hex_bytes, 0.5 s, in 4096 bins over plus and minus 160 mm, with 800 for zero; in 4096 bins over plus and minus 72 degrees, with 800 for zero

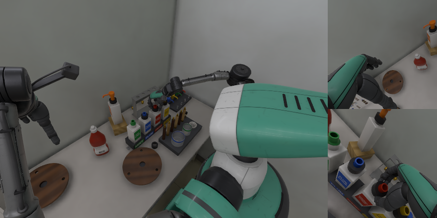R -9 618 656, 0 100 0, -89 0 46, 32, tips 14 23 124, 24 70 125, 6 68 125, -10 41 57, -21 41 52. L -288 328 254, 1 100 1, 74 0 -67, 96, tips 15 12 123, 21 -106 124, 4 -106 125, -13 -107 122, -28 -104 102. Base. Camera 800, 5 69 72, 100 -7 0

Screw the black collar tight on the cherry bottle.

8037DB8017FB7FDE37D2780080080080080080080080080080381C7F9800800800800800800800800800000800800800800800800800800800800800800800800800800800800
